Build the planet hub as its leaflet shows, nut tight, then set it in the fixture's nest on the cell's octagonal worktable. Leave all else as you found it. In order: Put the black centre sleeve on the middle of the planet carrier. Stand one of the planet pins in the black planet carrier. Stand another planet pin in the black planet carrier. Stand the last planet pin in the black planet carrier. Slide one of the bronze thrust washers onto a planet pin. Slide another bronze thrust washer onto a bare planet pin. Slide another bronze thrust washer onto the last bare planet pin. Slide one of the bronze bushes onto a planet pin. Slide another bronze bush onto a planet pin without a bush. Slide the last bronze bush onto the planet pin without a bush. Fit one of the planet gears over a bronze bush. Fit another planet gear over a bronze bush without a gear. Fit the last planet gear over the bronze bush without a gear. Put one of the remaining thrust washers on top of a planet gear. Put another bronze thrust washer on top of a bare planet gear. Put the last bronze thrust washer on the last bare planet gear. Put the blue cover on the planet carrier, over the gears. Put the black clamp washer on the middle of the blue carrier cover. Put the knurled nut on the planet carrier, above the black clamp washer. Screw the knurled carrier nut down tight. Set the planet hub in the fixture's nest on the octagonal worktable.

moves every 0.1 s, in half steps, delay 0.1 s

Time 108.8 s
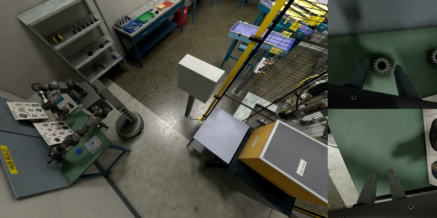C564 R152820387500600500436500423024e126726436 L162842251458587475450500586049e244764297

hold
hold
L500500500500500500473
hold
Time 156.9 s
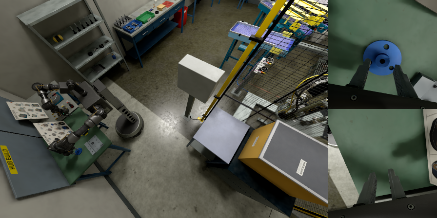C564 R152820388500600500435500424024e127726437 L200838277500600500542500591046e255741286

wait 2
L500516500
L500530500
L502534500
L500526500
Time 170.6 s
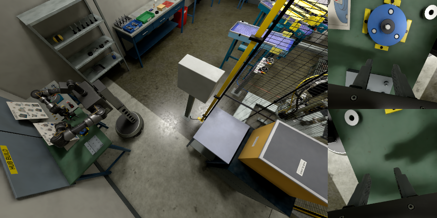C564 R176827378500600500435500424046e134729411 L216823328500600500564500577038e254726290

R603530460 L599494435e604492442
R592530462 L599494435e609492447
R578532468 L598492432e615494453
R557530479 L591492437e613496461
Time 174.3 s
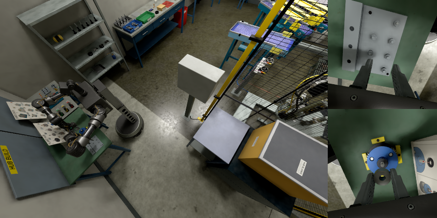C564 R199817340500600500436500423031e160724381 L253821302500600500564500577038e298725271

hold
hold
R500522500
R500544500
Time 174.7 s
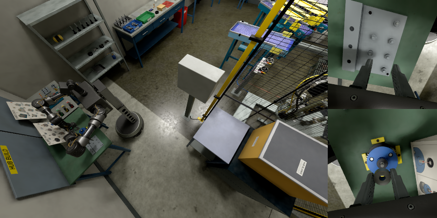C564 R199818340500600500436500423031e160724381 L253821303500600500564500577038e298725271

R500554500
R500546500
R500532502
R500522502
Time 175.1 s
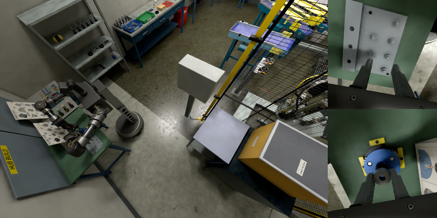C564 R199827340500600500436500423031e159731379 L253821302500600500564500577038e298725271

R500516502
R500514500
R500510500
hold
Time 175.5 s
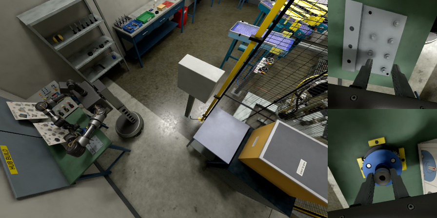C564 R199830340500600500436500423031e159734379 L253821303500600500564500577038e298725271

hold
R500500500500530500500
R500500500500564500500e498510500
R500500500500590500500
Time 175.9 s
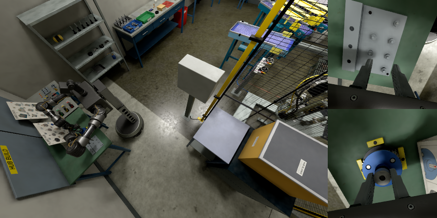C564 R199831340500600500428500431031e159735378 L254821303500600500564500577038e298725271

R500500500500600500500
R500500500500594500500e496514501
R500502500500580500511e504490499
R500502500500550500500
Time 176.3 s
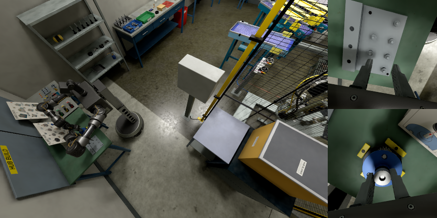C564 R199831340500600500401500487031e158738379 L253821303500600500564500577038e298725271

R500502500500524500500
hold
hold
hold
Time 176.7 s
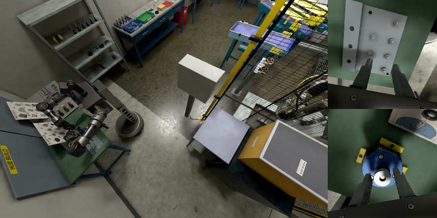C564 R199831340500600500400500503042e159736378 L253821302500600500564500577038e298725271

hold
hold
hold
hold
R500498500500466500500
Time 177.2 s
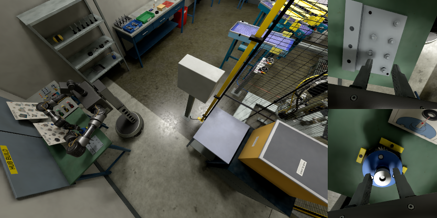C564 R199831340500600500400500503042e159736378 L253821302500600500564500577038e298725271

R500498502500430500500e507482498
R502498500500400500500
R500500500500388500500
R500502500500380500500e513472497
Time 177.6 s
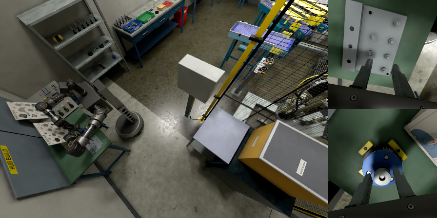C564 R199831340500600500410500457042e160734378 L253821303500600500564500577038e298725271

R500500500500380500500 L500498500
R500498502500380500500
R501498502500380500500
R500500502500378500500e516476496
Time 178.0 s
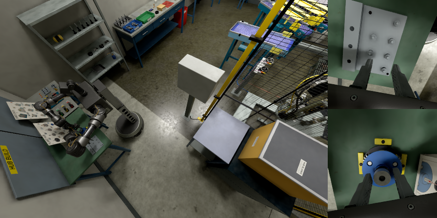C564 R199831340500600500468500405042e162729378 L254820302500600500564500577038e298725271

R500500500500380500500
R500500500500378500500
R500500500500380500500e520476495
R500500500500378500500
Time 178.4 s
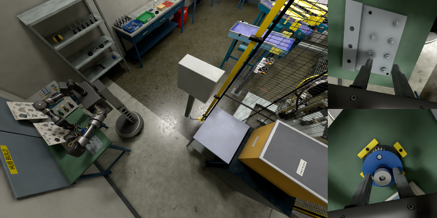C564 R199831340500600500547500412042e165724377 L254820302500600500564500577038e298725271

R500498500500380500500
R500498500500380500500e506490500
R500498500500380500500
R500500500500378500500e496504501
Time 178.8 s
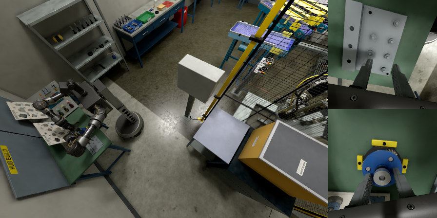C564 R199831340500600500596500473042e168720376 L254820303500600500564500577038e298725271

R500500500500380500500
R500500500500380500500e496504501
R500500500500380500500e500502500
R500500502500378500500
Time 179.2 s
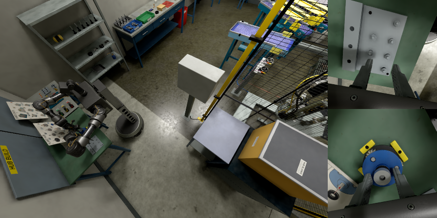C564 R199831340500600500586500550042e168720376 L254820302500600500564500577038e298724271

R500500500500380500500e498502501
R500498500500380500500
R500500500500380500500e496506501
R500500500500380500500
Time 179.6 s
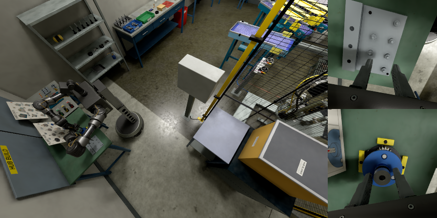C564 R199831340500600500524500597042e168721376 L254820303500600500564500577038e298725271

R500502502500382500500
R500500500500392500500
R502498500500410500477
R500498500502444500500
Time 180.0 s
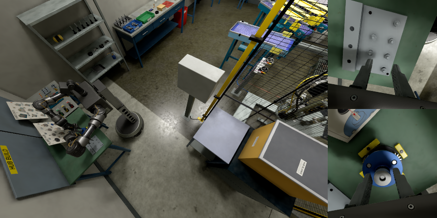C564 R199831340500600499451500587042e170719376 L253820302500600500564500577038e298725271

R500500502502474500500
R500500500500492500500
R500500500
hold
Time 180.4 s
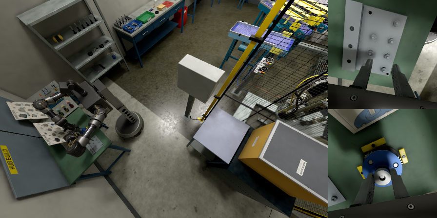C564 R199831340500600500435500576031e171717376 L253820303500600500564500577038e298725271

hold
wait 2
R500502500500536500500
R500502500500572500500
R500502500500602500500
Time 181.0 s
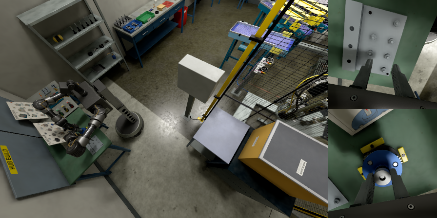C564 R199831340500600500446500584031e171718376 L254820303500600500564500577038e298725271

R500502500500612500500
R500502500500620500500
R500502500498622500500
R500502500498622500500e483522504
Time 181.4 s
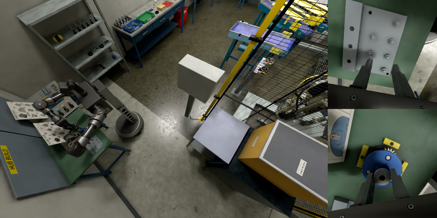C564 R199831340500600500517500598031e167722377 L254820302500600500564500577038e298725271

R500502500500622500500
R500502500500622500500
R500502500500622500500
R500502500500622500500
